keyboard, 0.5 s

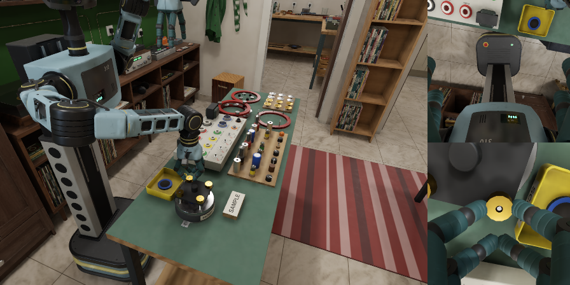R -66 578 659, 0 100 0, -100 0 9, 18, tips 18 -16 131, 19 18 131, -19 5 127, -19 -7 127. L -130 170 852, 0 100 0, -19 0 -98, 112, tips 19 66 131, 19 -66 131, -19 -66 131, -19 66 131. Base. Camera 680, 2 56 83, 100 -3 0

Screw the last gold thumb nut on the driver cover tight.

R> d12 s15 e62 x13 thumb 0 -9 3 index 0 15 6 middle 0 5 2 ring 0 -5 2
